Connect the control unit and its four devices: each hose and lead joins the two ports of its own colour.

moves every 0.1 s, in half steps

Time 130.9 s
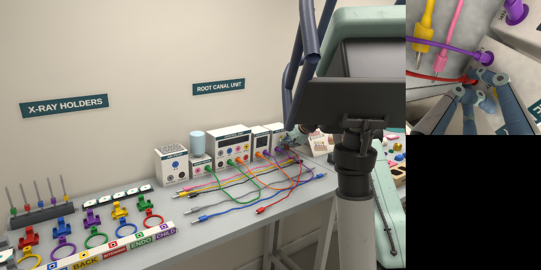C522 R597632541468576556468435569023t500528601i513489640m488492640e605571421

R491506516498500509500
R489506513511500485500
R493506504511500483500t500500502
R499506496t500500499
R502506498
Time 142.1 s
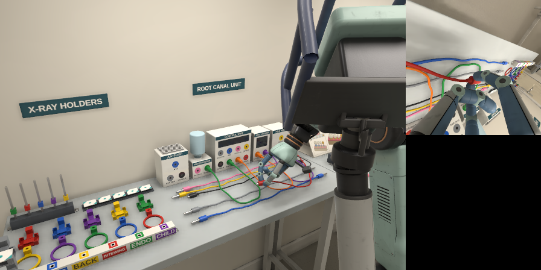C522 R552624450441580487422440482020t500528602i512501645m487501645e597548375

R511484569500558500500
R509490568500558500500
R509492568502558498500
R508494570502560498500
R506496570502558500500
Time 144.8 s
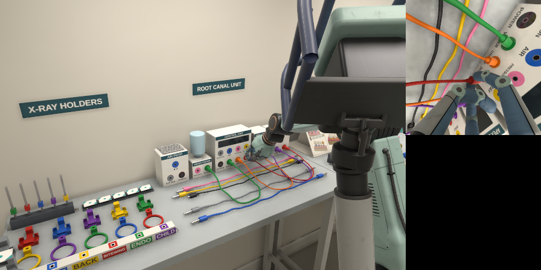C522 R552631506472578555464438570020t500528602i512501645m487501645e593554392

R494510508
R497504505
hold
hold
R500500500
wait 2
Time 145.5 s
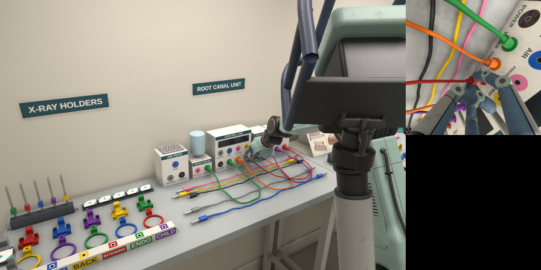C522 R551633507471578556465437569020t500528602i512501645m487501645e592554393

R498500502
R497500505
R495500507
R495500507
R497500507
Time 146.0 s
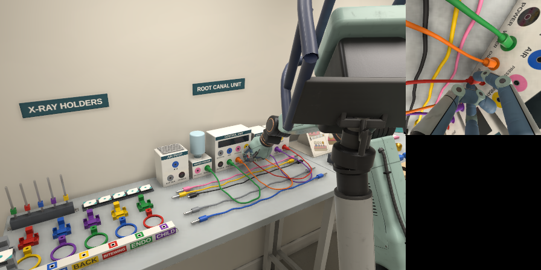C522 R550633508471578556465437570020t500528602i512501645m487501645e592555394

R497500507
R496500509
R494502512
R496502509
R495502507
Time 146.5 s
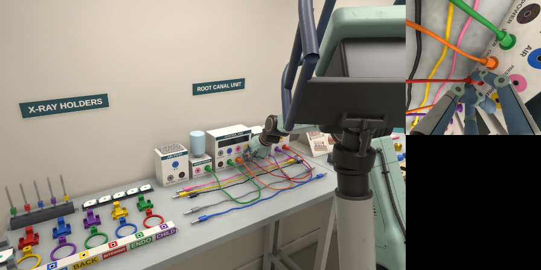C522 R549633509471578556465437570020t500528602i512497643m487498644e591556395

hold
hold
R494502512507500484500
R489502517516502470500
R486502520521502467500
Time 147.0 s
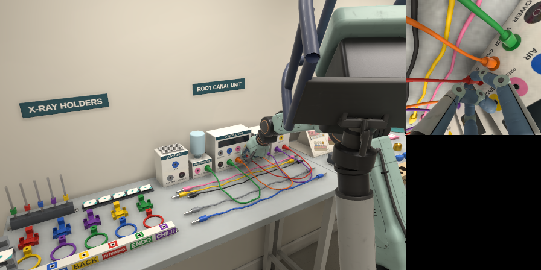C522 R549633511480578560458438567021t500528602i511495642m486496644e590556396

R487500517518500471500
R490502519505500495500
R493502516490500519500
R495502515483500533500
R493504516481500535500
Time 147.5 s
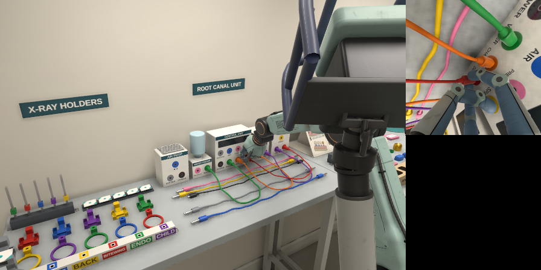C522 R548632513479578559459438567021t500528602i511490640m487496643e589557398

R493504516481498535500
R491504516485498532500
R491506514500500508500
R490506510511500483500
R494504501511500483500t500499498
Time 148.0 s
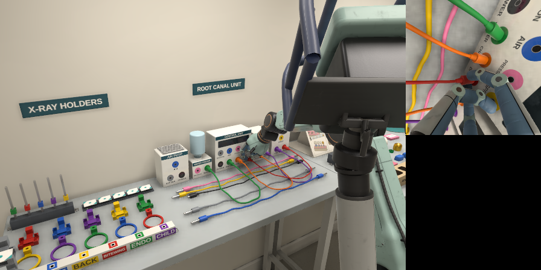C522 R547632514470578554467438571023t500528602i510489640m486494643e590558400

R501506496
R503506495t500500499i483507495
R500504498t500501502i483504493m519500492
hold
Ri483502492m519498491
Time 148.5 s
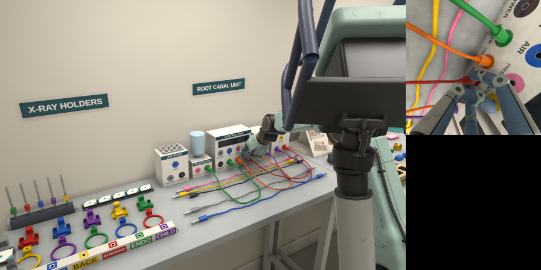C522 R548632512472578556465437570020t500528602i510494642m486499645e590557398

hold
hold
Rt500500499i505504502m500502498
Ri510506499m491506498
Rm491506499
Rt500500501i510506499m491505498
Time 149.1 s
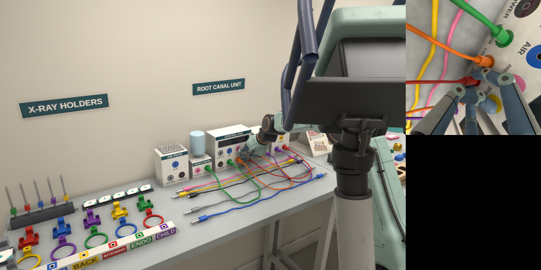C522 R548633513472578556465437570026t500529601i516497641m483502643e590557398

Ri507508503m493508502
Ri503506504m494510505
Ri501506505m500510505
Ri498506504m505509504
Ri498507504m507510503
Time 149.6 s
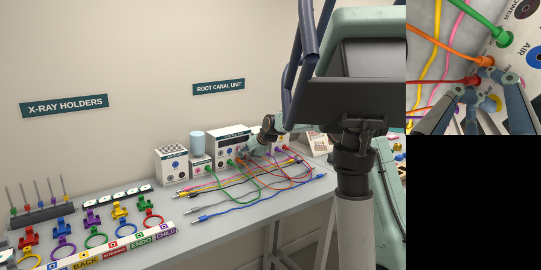C522 R548633512472578556465437570034t500529602i523503644m478505644e590557398

Ri498509504m507510503
Ri498510503m506511503
Ri499511501m503511502
R497502507i499511499m499509501
R500504502500498500500i501511499m497508499
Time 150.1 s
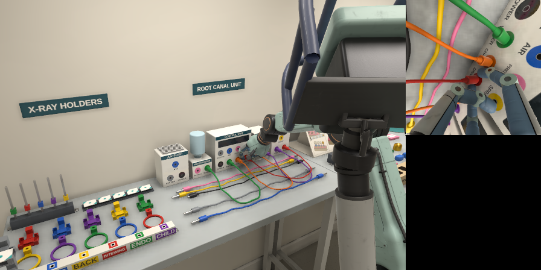C522 R548633511472578556465437570030t500529602i521505646m482507646e591557397

R506504492i502510499m496506499
R514506478500498498500i504506499m495504499
R520506469498496498500i504499499m494498499
R517504474i500496501m500497500
R510504488i496497501m503498501
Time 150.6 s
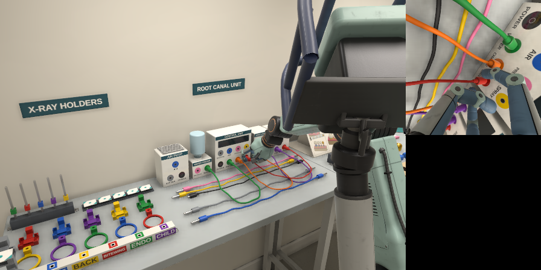C522 R552634506471579555463438569038t500529602i524511645m477510645e592554393

R503502495i494499502m504500502
Rm503501501
Ri497500501m502501501
hold
Rm501500500
hold
Ri494497501m506497501
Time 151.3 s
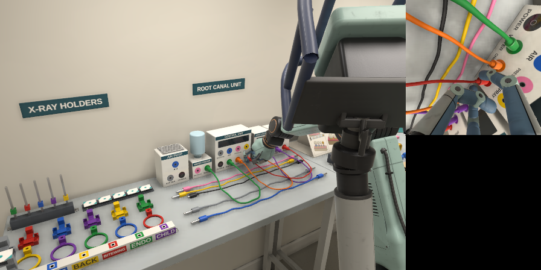C522 R552634505471579554463438570031t500529602i518510647m481510647e593554393

Ri492496499m507496499
Ri491496498m508496499
Ri490495496m509495497
Ri491495496m509495497
Ri491495496m509495496
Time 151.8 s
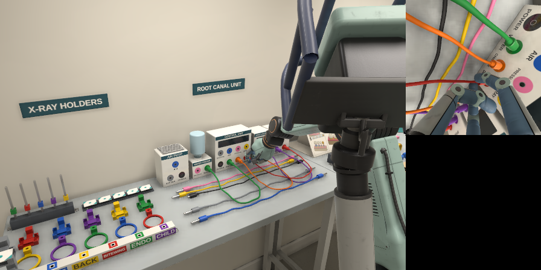C522 R552634506471579555463438570018t500529602i509505646m490505646e593554393

Ri491495496m510495496
Rt500499498
hold
Rt500499498
Ri490497495m509497495
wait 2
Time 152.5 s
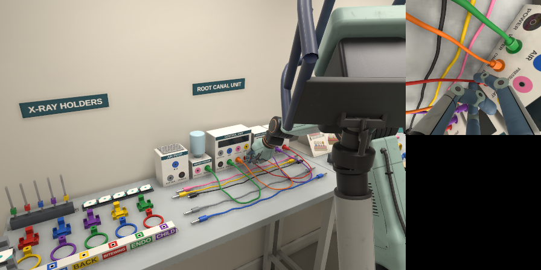C522 R552634506471579555463438569015t500527600i509504646m491504646e593554393

R498498500
R497494503
R495494507
R494496510499500496500
R491498514507500484500
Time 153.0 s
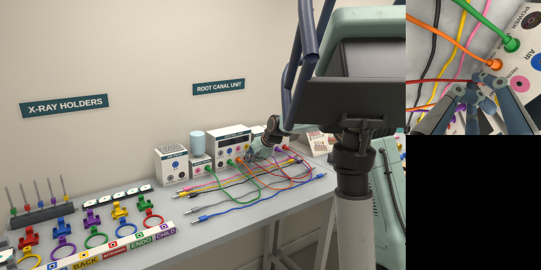C522 R551633507472579554462439570014t500527600i508500645m490500645e592555394

R489498517512500479500
R488496519503500497500t500500499
R489498523492500518500i491505498m509505498
R492498526486500528500t500500501i492508499m508508499
R488498529488500527500i490507498m509508499
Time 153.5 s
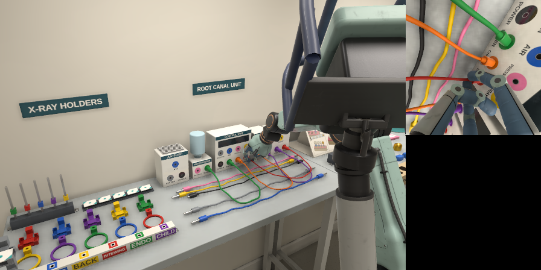C522 R550632510468580551466440572020t500528600i509490641m490491641e591556397

R486498530498500509500i492508500
R484498528510500488500t500501502i492510501m507509501
R483500526511500487500
R487500523
R490502521506500499500
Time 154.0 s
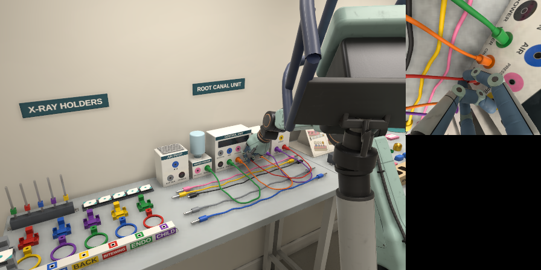C522 R548632512471580552463440571029t500528602i509483638m490483638e590558399

hold
hold
R499502506
R505502495
R505502495502500502500
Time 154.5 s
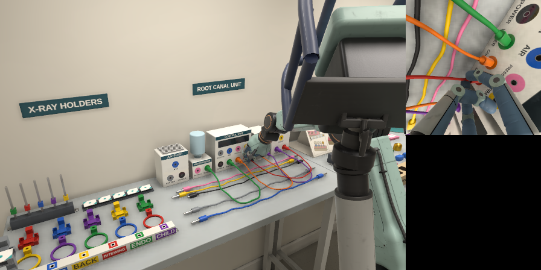C522 R549632510472580553462440570022t500529602i509489641m490490642e591556397

hold
Ri491507498m508507499
Ri490506498
Rt500499497i507504502m492504502
Rt500499498i506503500m494503500
Rt500499498i505504500m495504500
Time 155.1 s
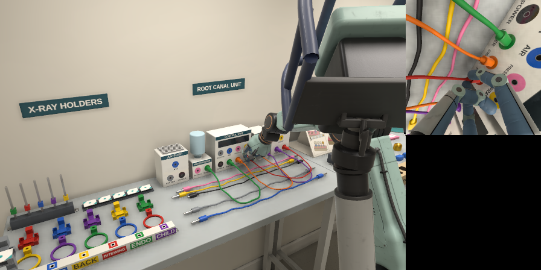C522 R549632510472579554463439570022t500528600i511491642m488492642e591556397

Ri505505500m495504500
Ri504507501m492505502
Ri506508502m491505503
Rt500500501i507509504m496506503
Rt500501502i503509504m501508503
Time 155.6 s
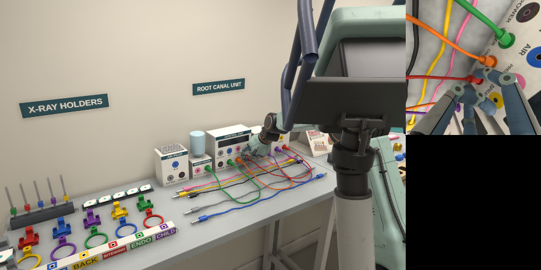C522 R549632510471579554463439570031t500527599i520501643m477499645e591556397

Ri500508503m503509502
Rt500501502i498505502m503507501
Ri498503501m502505500
Rt500500501i498502500
hold
R500498498m501501500
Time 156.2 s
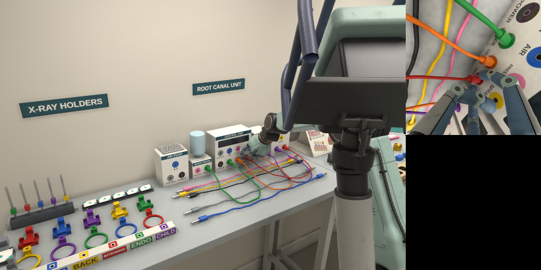C522 R549632510471579554463439570031t500529602i518510646m481510646e591556397

R500486490500498500500
R497472478500494500500
R485466462500480500500
R473470451500468500500
R458474442500458500500
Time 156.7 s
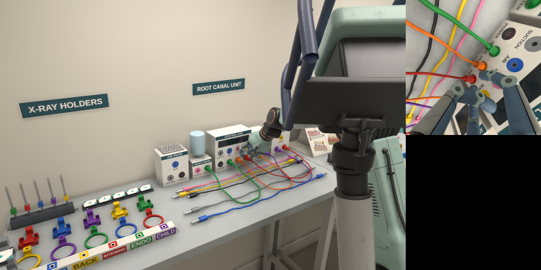C522 R546626503464579550453439564031t500529603i518510646m482511646e593553391

R447480438498452500500
R443486437498452500500
R439490438498452500500
R435494439498450500500
R435498441498450500500
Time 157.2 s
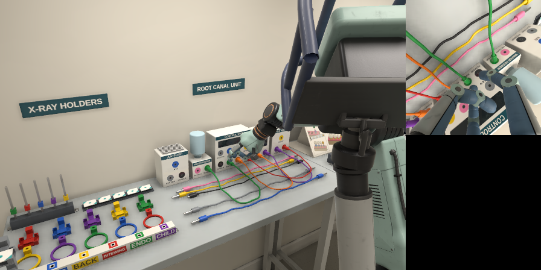C522 R529622485447580529430439538031t500528603i518510646m482511646e593552388

R434500441500452500500
R432500442500452500500
R432504444498452498500
R432506445498452500500
R432508444500452500500
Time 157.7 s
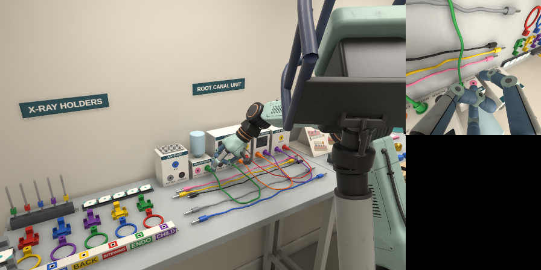C522 R512622470441580505420440507031t500528603i518510646m482511646e589555392

R432512445500452500500
R436516451498456500500
R444518459498462500500
R460520468500472500500
R472520477500480500500
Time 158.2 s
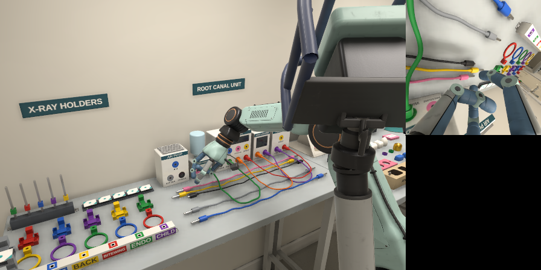C522 R494627456444581481424441473031t500529603i518510646m482511646e580560399

R485518487
R492514494
R498508498
hold
hold
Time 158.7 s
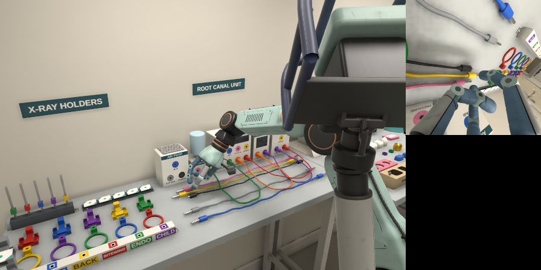C522 R492630454445580478425441470031t500528603i518510646m482511646e579562400

R500500500
hold
hold
R503508503498492500500
R507518505498486502500
R505528505500484502500
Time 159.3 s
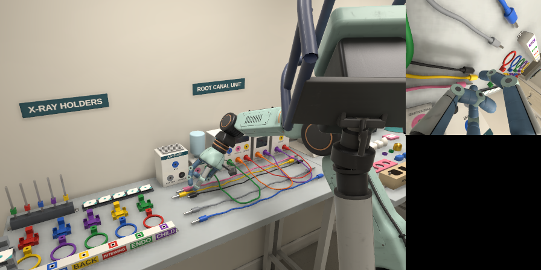C522 R493633454445580474428440466031t500528603i518510646m482511646e578563402

R505534503500484500500
R503534503
R500530502
R500520500
R500514500
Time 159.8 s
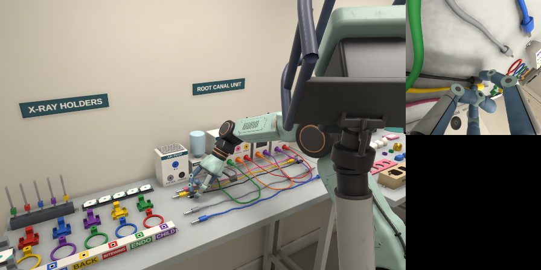C522 R493640455447580471430440462031t500528603i518510646m482511646e576566405

R500508500
hold
hold
R500504500
hold
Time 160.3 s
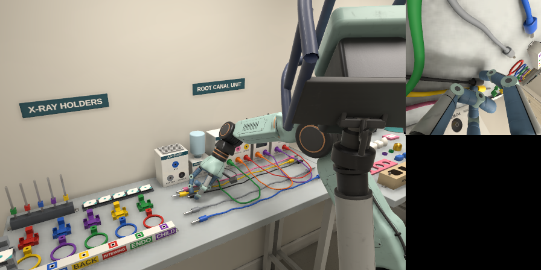C522 R493641455447580471430440462031t500529603i518510646m482511646e576566405

hold
hold
hold
Ri491495500m508494500
Ri484491494m515490494
Ri483491493m516490493
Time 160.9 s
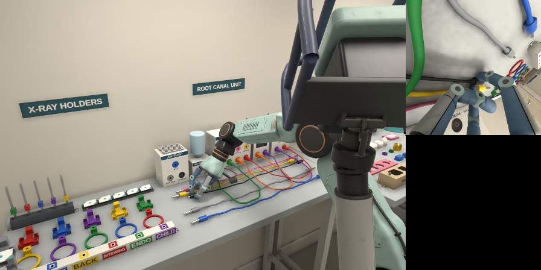C522 R493641455447580471430440462026t500529603i515509647m485509647e576566405

Ri481489488m519489489
R500504500i480490487m520490487
hold
Ri481494489m519493488
Rm519494489
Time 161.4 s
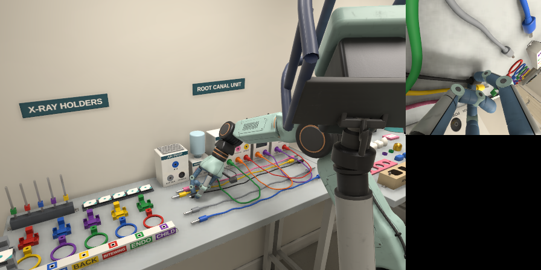C522 R493641454447580471430440462020t500528603i512503645m487503645e576566405

hold
Rt500500499
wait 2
R495500495
R485490489
R470476478500502500500
R459462470498504502500
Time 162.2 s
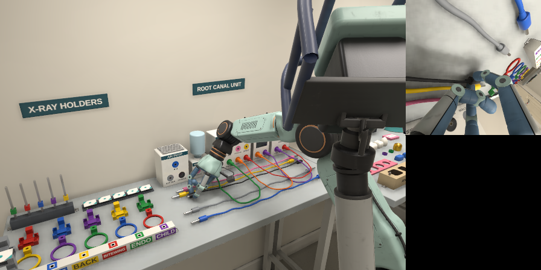C522 R491639453447580471430440462020t500528602i512501644m487501644e575565404

R447448465497506505500
R435436459496510509500
R429428457495512513500
R425422457494512518500
R426416461492512520500
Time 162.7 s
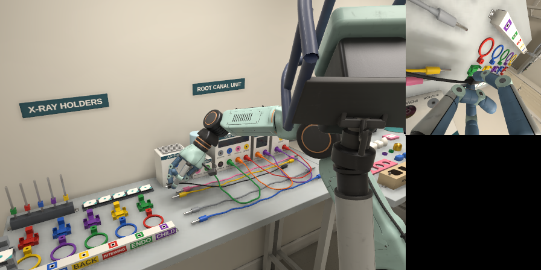C522 R471621442437573473433432471020t500528602i512500644m487501644e573563398

R430410462490514521500
R439406466493516522500
R448400471493516522500
R460394476493516522500
R471390482495516522500
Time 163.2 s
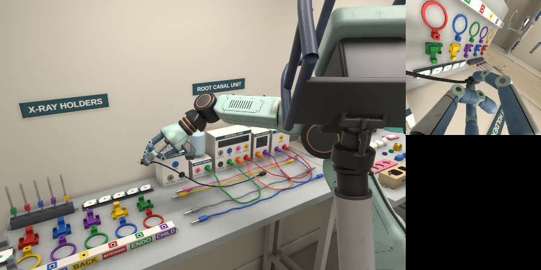C522 R455594433421558479444418485020t500528602i512500644m487501644e574560393

R482382485497516521500
R493382489496516519500
R498382492497514521500
R499380496497512523500
R499384496497508525500
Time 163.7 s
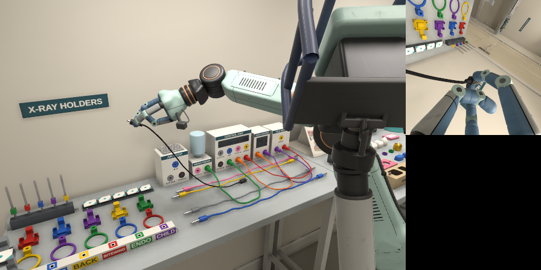C522 R452561431409541489459409495020t500528602i512500644m487501644e578557389

R500380498496508528500
R502384500496508528500
R502386502498508527500
R511384504500514527500
R526394508500520527500
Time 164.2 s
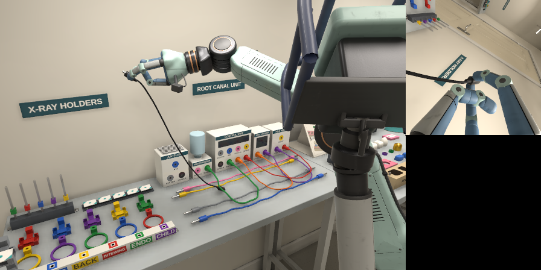C522 R453528431402518497482402499020t500528602i512500644m487501644e578556388

R553418517500532518500
R574448529500544508500
R587486534500550498500
R590522535497550488500
R586548534494548483500
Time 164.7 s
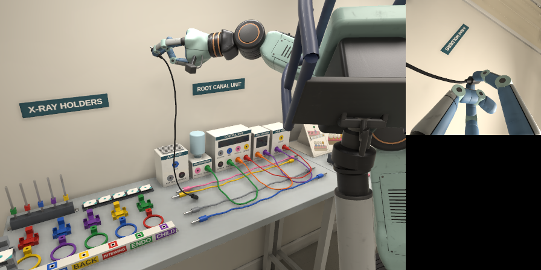C522 R470517438405511530489401503020t500528602i512500644m487501644e597548377

R584566535491544479500
R577580532487538478500
R570590529485532477500
R565598526484528475500
R563600523485526477500
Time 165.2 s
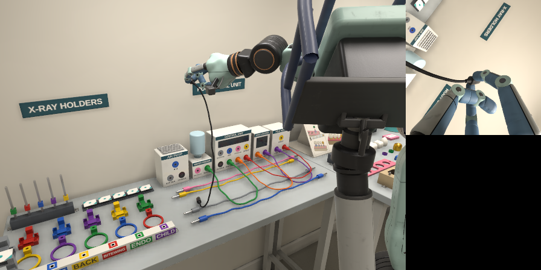C522 R493540447426534558474406521020t500528602i512500644m487501644e612547370

R558600520483522479500
R559600517481520480500
R557600518482520482500
R555600516483518481500
R553604519482518484500
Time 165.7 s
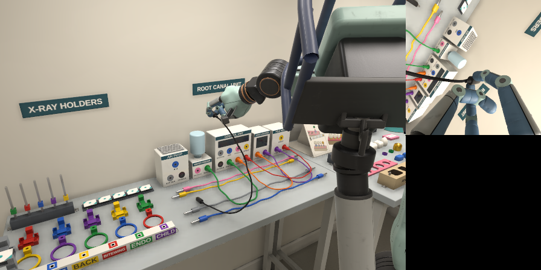C522 R510568452445554563464416541020t500528602i512500644m487501644e617546365

R552602523482516484500
R546600531482514485500
R541604538483514487500
R533600548485512487500
R525600558485512487500
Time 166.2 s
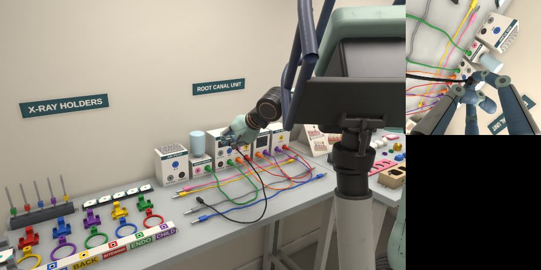C522 R523596461460570559461429558020t500528602i512500644m487501644e611546364

R516598570486510491500
R509588576488508492500
R503580575490506492500
R497568568490506494500
R498550554493504497500
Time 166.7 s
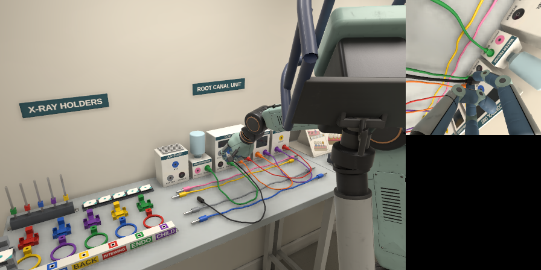C522 R525619480470579553461439569020t500528602i512500644m487501644e595549379

R499538541498504498500
R500522527500502498500
R499512515
R499506506500500500500
R498502502
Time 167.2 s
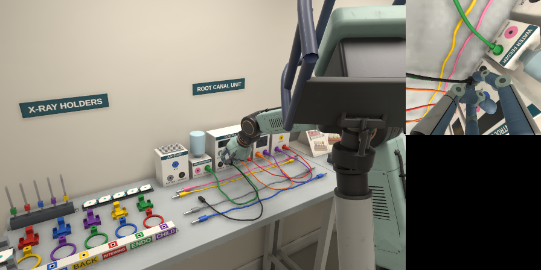C522 R525626487472581552462441571020t500528602i512500644m487501644e591552385

hold
hold
R500500500
hold
R498502500
R493514504502502502500
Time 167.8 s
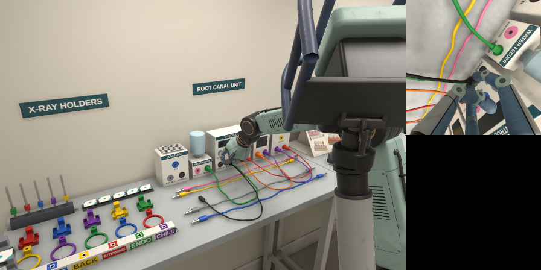C522 R525626487472581552462441571020t500528602i512500644m487501644e591552386

R486526509505506503500
R483530514507508503500
R485526514509506504500
R490520510507504503500
R494510508
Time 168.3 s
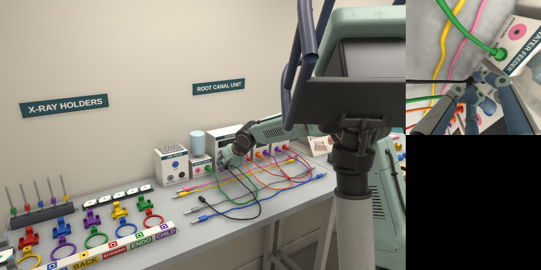C522 R521633490473577558467436569020t500528602i512500644m487501644e588554389

hold
R498502502
hold
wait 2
R498500502
R497500505
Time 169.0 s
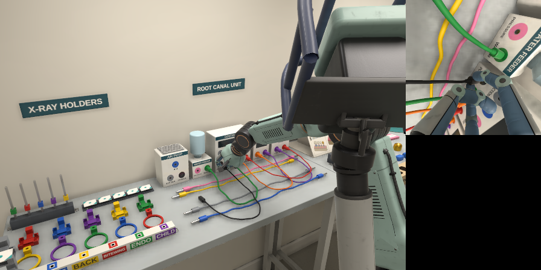C522 R521633491473577558467436569020t500528602i512500644m487501644e587554390

R495500507
R495498507
R497498507
R497500507
R496500509
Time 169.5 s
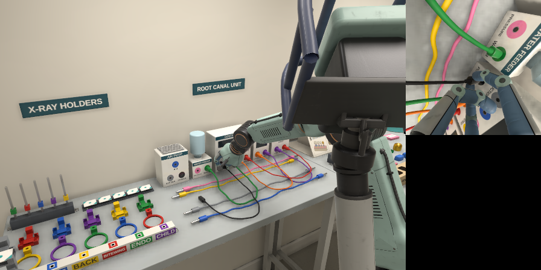C522 R520633493473577558467436569020t500528602i512499644m487500644e586555391

R494500510
R495502507
R497504507
R497502507
hold
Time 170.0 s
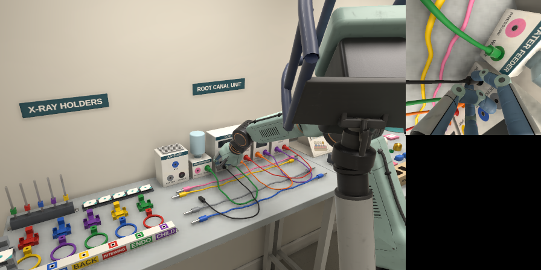C522 R519633494473577558467436569020t500528602i512497643m487498643e586555392

hold
hold
R495504507491500514500
R494504512484500528500
R493502516481498535500
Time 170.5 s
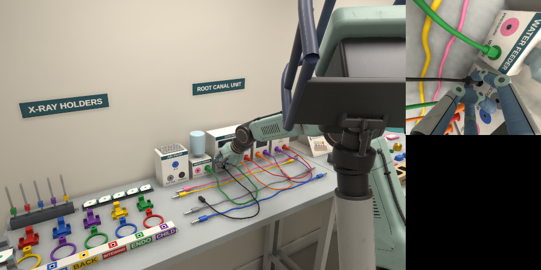C522 R519633495465577554474437573020t500528602i512496642m487496642e586556393

R491502516484498530500
R492502518497500507500
R489502517512500481500
R487502515520500469500
R487504517521502467500
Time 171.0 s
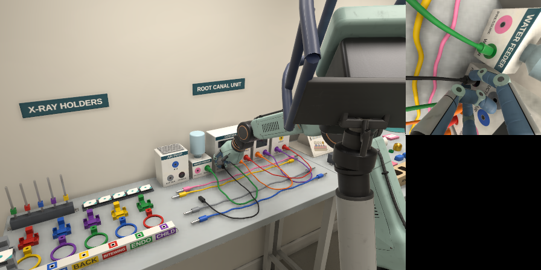C522 R518633496463577553475437574023t500528602i512493641m487491640e585556394

R490504519519502467500
R489504517518500471500
R491502514505500493500
R495504513491500516500
R501504504492500518500
